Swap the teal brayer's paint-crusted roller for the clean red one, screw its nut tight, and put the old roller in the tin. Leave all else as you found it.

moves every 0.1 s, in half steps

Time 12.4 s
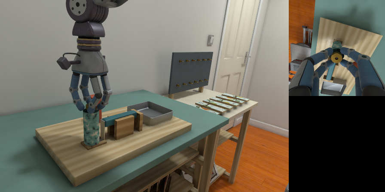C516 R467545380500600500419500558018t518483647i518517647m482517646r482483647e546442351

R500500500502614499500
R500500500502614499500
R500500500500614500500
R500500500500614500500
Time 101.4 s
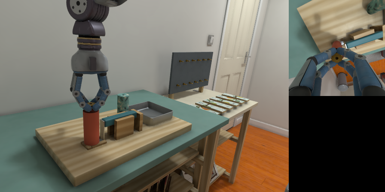C516 R467545380500600500595500532000t519492645i518507646m482508645r482492645e547442351

R500498500499608498500
R499498498499568498500
R500498500502526499500
R500498500
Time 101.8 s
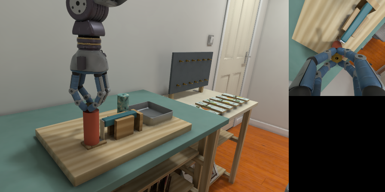C516 R467545380500600500598500481000t519492645i518507646m482508645r482492646e546442351

hold
Rt500505498i500492496m500493497r500508496
Rt500502499i500497499m500497499r500503499
R500498500498498501500t500499500i500501500m500501500r500499500
R500498500498496501500
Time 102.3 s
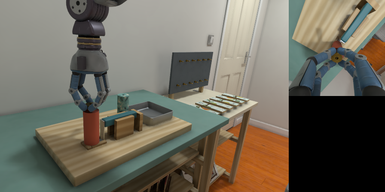C516 R467545380500600500598500482002t519491646i518509646m482510646r482490646e546442351

R500500500500494500500t500499500m500501500r500499500
R500500500502488499500t500499500i500501500
R500500500500474500500t500497500i500503500m500503500r500497500
R500500500500440500500t499495500i500505500m500505500r500495500
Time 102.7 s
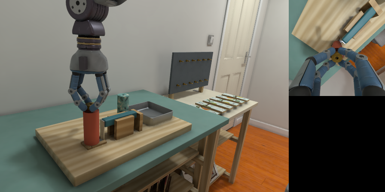C516 R467545380500600500600500497007t519489646i518511646m482512646r482488646e546442351

R500500500500406500500t499495500i500504499m500505500r500495499
R500500500500390500500t500498500m500504499
R500500500498386501500m500501500r500499500
R500500500498386501500t500499501i500502501
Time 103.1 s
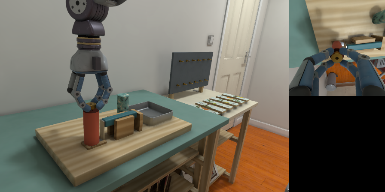C516 R467545380500600500572500570013t519485646i518515645m482516645r482484645e546442351

R500500500500386500500m500500501r500500501
R500500500500386500500m500501501r500499501
R500500500498384501500t500499500
R500500500498384501500
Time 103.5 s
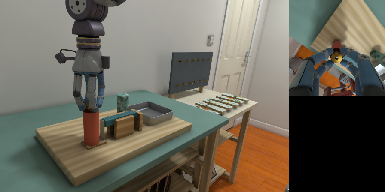C516 R467545380500600500496500600016t518484647i518516646m482516646r482484647e546442351

R500500500501386502500
R500500500501386502500
R500500500500386500500
R500500500500386500500
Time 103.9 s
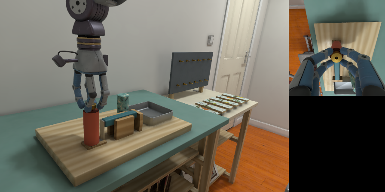C516 R467545380500600500423500564017t519483646i518516646m482516646r482483647e546442351

R500500500498386501500
R500500500498386501500
R500500500500386500500
R500500500500384500500
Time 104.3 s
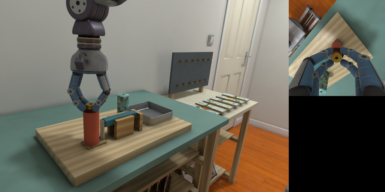C516 R467544380500600500401500486017t519483646i518516646m482516646r482483647e547442351

R500500500500384500500
R500500500500386500500
R500498500500386500500
R500500500500386500500
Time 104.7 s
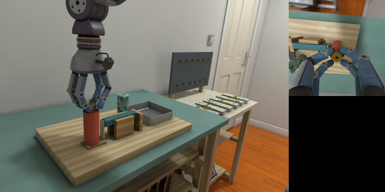C516 R467544380500600500444500417017t519483646i518516646m482516646r482483647e546442351

R500500500500386500500
R500500500498386501500
R500500500498386501500
R500500500500386500500
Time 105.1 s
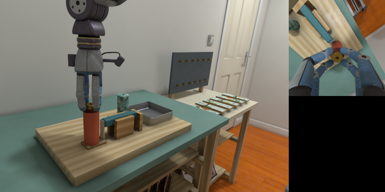C516 R467545380500600500523500403017t519483646i518516646m482516646r482483647e546442351

R500500500501384502500
R500500500500384500500
R500500500500394500500
R499500498500432500500
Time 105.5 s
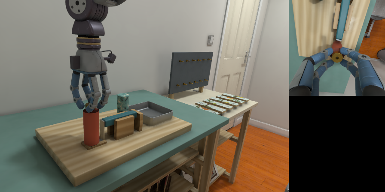C516 R467545380500600500585500448017t519483646i518516646m482516646r482483647e546442351

R500500500
R500500500500496500500
hold
Rt500501500i500499500m500499500r500502500
Rt500505500i500495500m500496500r500505500
R500500500500502500500
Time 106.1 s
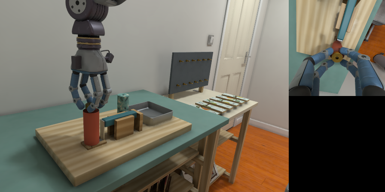C516 R467544380500600500588500452014t518485647i518515647m482515646r482485647e546442351

R500500500500504500500t500505500i500495500m500495500r500505500
R500500500500506500500t500501500i500499500m500499500r500501500
R500500500500512500500t500503499i500494498m500495498r500505498
R500500500500526500500t500504498i500492497m500493497r500507497
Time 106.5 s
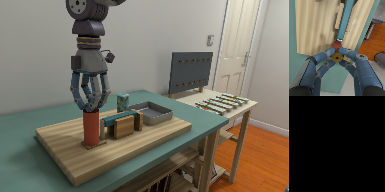C516 R467544380500600500585500447007t519488647i518512647m482512646r482489646e546442351

R500500500500560500500t500505497i500491496m500492496r500508496
R500500500500594500500
R500500500500610500500t500505498i500493497m500493498r500507497
R500498500500614500500i500492497m500493498r500508497
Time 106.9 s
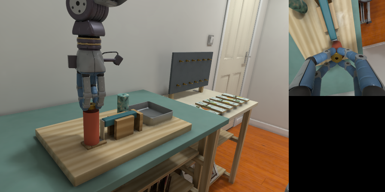C516 R467545380500600500541500409002t519491645i518508645m482509645r482491645e546442351

R500498500500616500500t500506498i500491496m500492497r500509496
R500500500502616499500t500507498i500490496m500490496r500511496
R500500500501614498500
R500498500500614500500i500489496m500490496
